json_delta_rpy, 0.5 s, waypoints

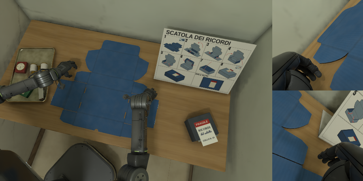R 651 -85 835, -10 -2 -99, 98 14 -10, 81, tips 13 -10 103, 18 89 104, 3 90 105, -11 90 102, -24 88 86. L 521 333 818, 21 3 -98, -96 -19 -21, 38, tips 13 -16 104, 18 -65 105, 3 -68 105, -10 -68 102, -23 -69 92. Base. Camera 407 -236 1769, 25 22 -94, 64 -77 -1

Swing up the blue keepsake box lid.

{"right": {"position": {"x": 1.9, "y": 3.0, "z": -17.2}, "rotation": {"roll": 0.1, "pitch": 0.1, "yaw": 0.4}, "thumb": {"thumb_x": -0.1, "thumb_y": 0.1, "thumb_z": 0.0}, "index": {"index_x": 0.1, "index_y": -0.2, "index_z": 0.1}, "middle": {"middle_x": 0.0, "middle_y": -0.1, "middle_z": 0.1}, "ring": {"ring_x": 0.0, "ring_y": -0.2, "ring_z": 0.1}, "little": {"little_x": 0.0, "little_y": -0.1, "little_z": 0.1}}, "left": {"position": {"x": -1.1, "y": -1.5, "z": -1.8}, "rotation": {"roll": 0.2, "pitch": 0.1, "yaw": 0.1}, "grip": 0.54, "thumb": {"thumb_x": -0.7, "thumb_y": 4.6, "thumb_z": 0.2}, "index": {"index_x": 0.0, "index_y": -2.3, "index_z": 0.4}, "middle": {"middle_x": 0.0, "middle_y": -0.3, "middle_z": 0.5}, "ring": {"ring_x": 0.0, "ring_y": 0.4, "ring_z": 0.0}}}
